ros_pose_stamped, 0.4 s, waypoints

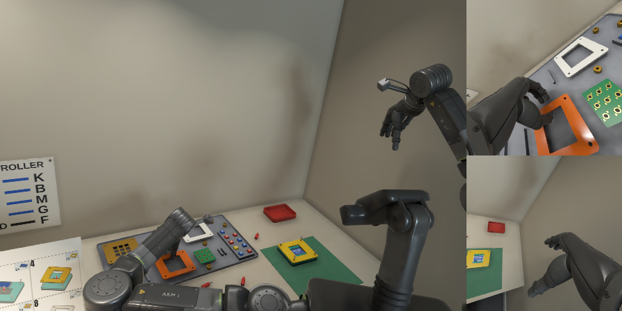R 545 -85 1293, 0 0 -100, 100 -1 0, 96, tips 15 -12 123, 21 106 124, 4 106 125, -13 107 122, -28 104 102. L 432 540 834, 2 2 -100, -78 -62 -3, 27, tips 15 -26 125, 24 -68 125, 6 -68 126, -10 -40 66, -22 -39 60. Base. Camera -459 280 1599, 92 8 -39, 14 -99 10
right_pose: {position: {x: 0.5449, y: -0.0849, z: 1.2932}, orientation: {x: 0.709, y: 0.705, z: 0.001, w: 0.001}}
right_gripper: {position: 0.0960}
right_thumb: {thumb_x: 0.0150, thumb_y: -0.0120, thumb_z: 0.1231}
right_index: {index_x: 0.0211, index_y: 0.1056, index_z: 0.1242}
right_middle: {middle_x: 0.0039, middle_y: 0.1063, middle_z: 0.1253}
right_ring: {ring_x: -0.0125, ring_y: 0.1067, ring_z: 0.1216}
right_little: {little_x: -0.0281, little_y: 0.1044, little_z: 0.1022}
left_pose: {position: {x: 0.4320, y: 0.5396, z: 0.8338}, orientation: {x: -0.900, y: 0.436, z: -0.006, w: 0.012}}
left_gripper: {position: 0.0275}
left_thumb: {thumb_x: 0.0146, thumb_y: -0.0256, thumb_z: 0.1245}
left_index: {index_x: 0.0236, index_y: -0.0681, index_z: 0.1252}
left_middle: {middle_x: 0.0064, middle_y: -0.0679, middle_z: 0.1256}
left_ring: {ring_x: -0.0101, ring_y: -0.0402, ring_z: 0.0661}
left_little: {little_x: -0.0217, little_y: -0.0392, little_z: 0.0596}
base: {forward: 0.0000, left: 0.0000, turn_left: 0.000}

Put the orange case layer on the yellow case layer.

left_pose: {position: {x: 0.4316, y: 0.5392, z: 0.8213}, orientation: {x: -0.900, y: 0.436, z: -0.006, w: 0.011}}
left_gripper: {position: 0.0277}
left_thumb: {thumb_x: 0.0146, thumb_y: -0.0253, thumb_z: 0.1246}
left_index: {index_x: 0.0234, index_y: -0.0674, index_z: 0.1248}
left_middle: {middle_x: 0.0064, middle_y: -0.0678, middle_z: 0.1256}
left_ring: {ring_x: -0.0102, ring_y: -0.0403, ring_z: 0.0658}
left_little: {little_x: -0.0211, little_y: -0.0388, little_z: 0.0594}
base: {forward: 0.0001, left: -0.0001, turn_left: 0.000}
